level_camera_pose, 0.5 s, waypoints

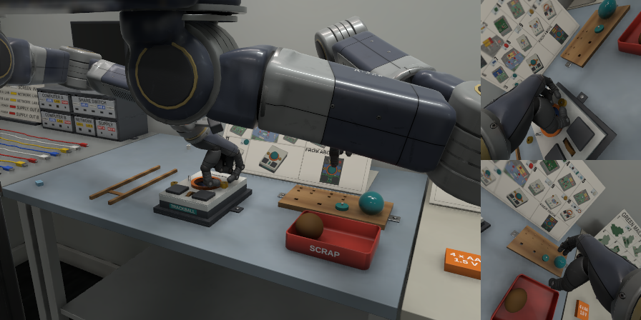R 194 229 723, 0 100 0, 47 0 88, 63, tips 15 8 124, 24 85 125, 7 86 126, -10 40 66, -21 40 59. L -38 333 810, -1 100 0, -75 -1 -66, 11, tips 18 -28 106, 18 -65 108, 7 -44 64, -9 -41 57, -22 -41 52. Base. Camera 382, 0 32 95, 100 0 0
R548557431500600500547500588063t500500500i500500500m500500500r500500500l500500500 L491583453499600500425499434011t500500500i500500500m500500500r500500500l500500500 B500500500

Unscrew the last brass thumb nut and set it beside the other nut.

R549557431500600500547500588063m500501500l500500499 L491583453499600500400499508012t501500500m500500510r500501506l500501506
